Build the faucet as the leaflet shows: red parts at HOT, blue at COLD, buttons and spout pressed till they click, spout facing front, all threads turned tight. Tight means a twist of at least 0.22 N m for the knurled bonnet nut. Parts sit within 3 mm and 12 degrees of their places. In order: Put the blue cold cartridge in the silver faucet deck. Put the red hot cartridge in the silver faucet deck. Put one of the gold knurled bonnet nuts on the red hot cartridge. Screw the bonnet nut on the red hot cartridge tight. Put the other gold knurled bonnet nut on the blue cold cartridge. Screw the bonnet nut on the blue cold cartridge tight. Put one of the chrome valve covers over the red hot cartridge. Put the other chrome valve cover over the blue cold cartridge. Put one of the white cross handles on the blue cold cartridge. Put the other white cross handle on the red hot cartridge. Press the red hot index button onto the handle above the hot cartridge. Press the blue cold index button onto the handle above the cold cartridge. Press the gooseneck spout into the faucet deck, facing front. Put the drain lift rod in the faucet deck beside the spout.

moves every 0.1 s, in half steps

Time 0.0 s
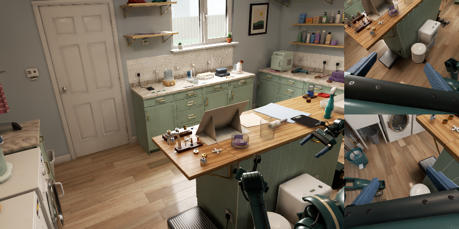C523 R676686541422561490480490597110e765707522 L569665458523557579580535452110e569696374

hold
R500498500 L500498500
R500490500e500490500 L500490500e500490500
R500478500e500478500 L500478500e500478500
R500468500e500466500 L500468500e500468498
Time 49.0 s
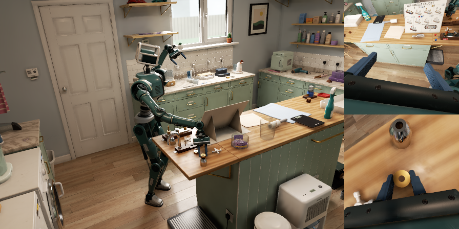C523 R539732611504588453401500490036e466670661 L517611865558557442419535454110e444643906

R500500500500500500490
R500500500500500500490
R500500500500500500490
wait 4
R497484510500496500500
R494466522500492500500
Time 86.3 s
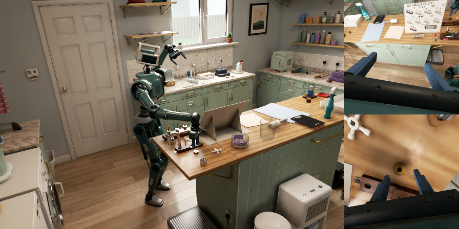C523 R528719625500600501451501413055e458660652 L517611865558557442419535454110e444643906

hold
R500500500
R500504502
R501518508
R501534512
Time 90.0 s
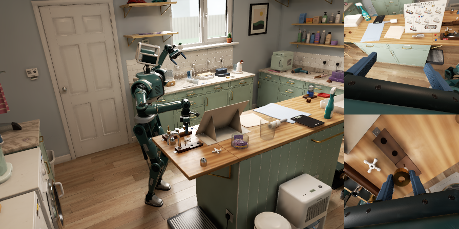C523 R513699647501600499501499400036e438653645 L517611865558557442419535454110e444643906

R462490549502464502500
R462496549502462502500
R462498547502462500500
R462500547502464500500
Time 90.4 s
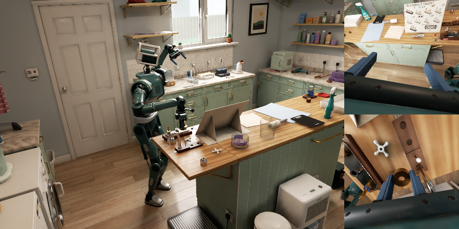C523 R506698656500600500526500403036e431651644 L517611865558557442419535454110e444643906

R462500549502464500500
R464500549500464500500
R462500547500464500500
R462500547502464502500
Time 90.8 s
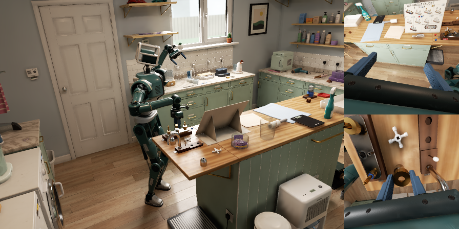C523 R498698666501600499551499414036e425649644 L517611865558557442419535454110e444643906

R462500549502464502500
R462500547502464500500
R462498547502464500500
R462498547500464500500
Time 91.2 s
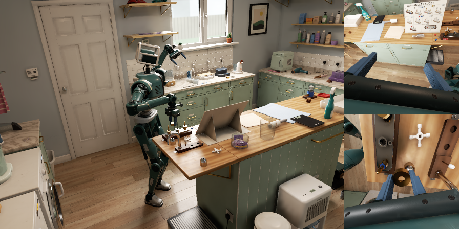C523 R488698678500600500574500433036e421648644 L517611865558557442419535454110e444643906

R464500547500464500500
R466500543502466500500
R468500539502470502500
R477508528500480500500
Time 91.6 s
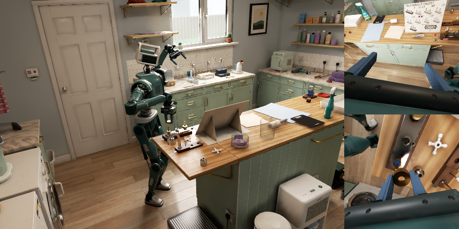C523 R482698686500600500588500452036e419647644 L517611865558557442419535454110e444643906

R486516517500488500500
R493512507
R500504502
hold
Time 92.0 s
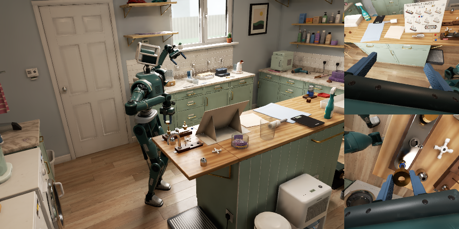C523 R479700689500600500591500459036e419648644 L517611865558557442419535454110e444643906

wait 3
R500500498
hold
R500500498
hold
hold
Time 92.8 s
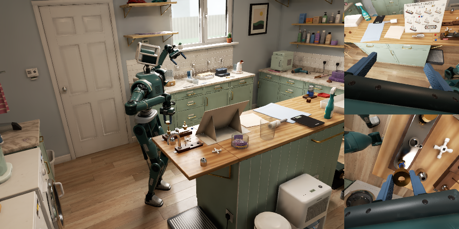C523 R479700689500600500591500459036e419648644 L517611865558557442419535454110e444643906

hold
R500518498
R500538498
R500550498
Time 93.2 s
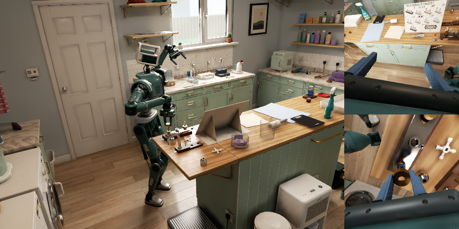C523 R479706688500600500591500459036e419649644 L517611865558557442419535454110e444643906

R500552500
R500552500
R500548500
R498536500
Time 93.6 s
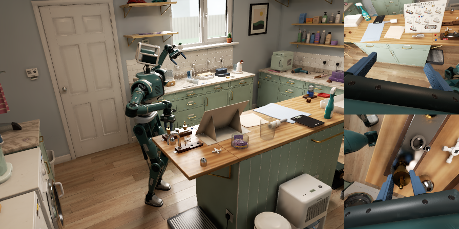C523 R479717688500600500591500459036e419652645 L517611865558557442419535454110e444643906

R500522502
R500510502
R500504500
hold
hold
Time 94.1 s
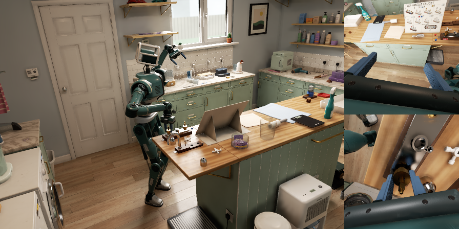C523 R480719688500600500591500459036e419653645 L517611865558557442419535454110e444643906

R500502500500546500500
R500502500500592500500
R500502500500610500500e502496500
R500502500500612502500
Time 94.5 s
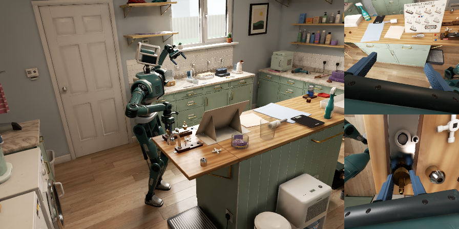C523 R479719689500600500558500418036e419652645 L516611865558557442419535454110e444643906

R500502498500614502500
R500502498500614502500
R500502498500614502500
R502502498500614502500
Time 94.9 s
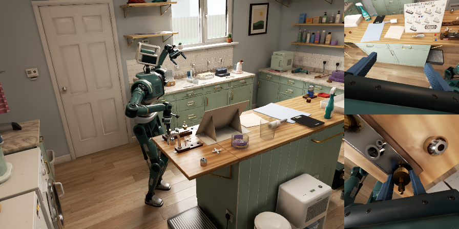C523 R479719689500600500478500402036e419653645 L517611865558557442419535454110e444643906

R502502498498612502500
R500502498498612502500
R500502496498614502500
R500502496498614502500
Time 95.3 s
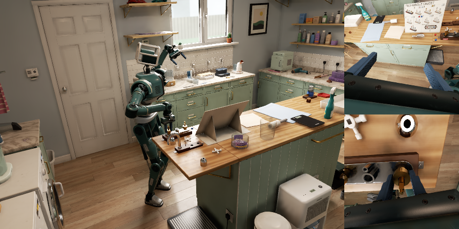C523 R479719689500600501413501450036e419653645 L517611865558557442419535454110e444643906

R500502496498614502500
R500502496498614502500e504498500
R500502496498612504500
R500502496498604504500
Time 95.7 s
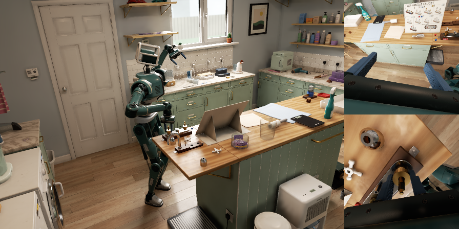C523 R480719689501600500405501531036e419653645 L517611865558557442419535454110e444643906

R498502496500568502500
R498502496500526502500
hold
hold
